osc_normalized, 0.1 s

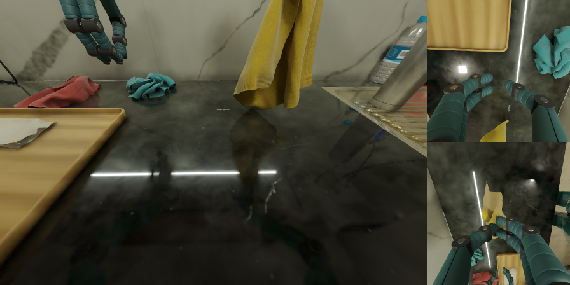R 484 -131 1130, 0 0 -100, -100 2 0, 0, tips 0 -9 146, 12 3 146, -12 2 146. L 498 181 1001, 1 -1 -100, 100 -1 2, 20, tips 0 19 145, 12 -18 146, -12 -18 146. Base. Head 0 42. Camera 192 0 1052, 74 0 -67, 0 -100 0

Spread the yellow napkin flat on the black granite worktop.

[0.003, -0.011, 0.000, 0.000, 0.000, -0.045, 1.00, 0.000, 0.000, 0.000, 0.000, 0.000, 0.000, 0.000, 0.000, 0.000, 0.000, 0.000, 0.000, 0.000, 0.000, 0.000, 0.69, 0.000, 0.000, 0.000, 0.000, 0.000, 0.000, 0.000, 0.000, 0.000, 0.000, 0.000, 0.000, 0.000, 0.000]
